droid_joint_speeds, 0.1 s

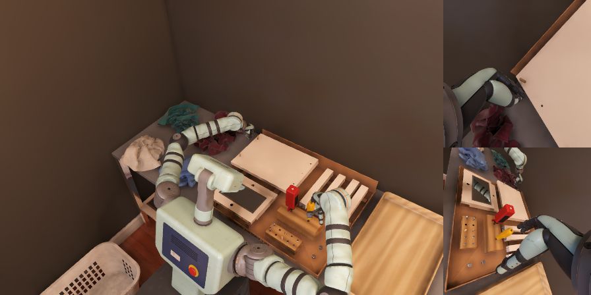R joints 86 123 -35 121 160 -83 12, 401 -300 302, 0 0 -100, 71 71 -1, 81, tips 13 -10 103, 18 89 104, 3 90 105. L joints 98 63 -69 74 92 -72 57, 730 270 115, 0 0 -100, -100 0 0, 0, tips 8 -40 102, 17 -38 104, 5 -37 60. Torso joints 110. Base. Camera -332 -604 1373, 50 52 -69, 65 -75 -9

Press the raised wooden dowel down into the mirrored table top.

[0.01, 0.01, 0.00, 0.01, 0.01, 0.00, 0.00, 0.00, 0.000, 0.000, 0.000, 0.000, 0.000, 0.000, 0.000, 0.000, 0.000, 0.19, -0.62, 0.08, -1.09, 0.08, 0.01, -0.55, 1.00, 0.000, 0.000, 0.000, 0.000, 0.000, 0.000, 0.000, 0.000, 0.000, 0.000, 0.000, 0.000, 0.00]
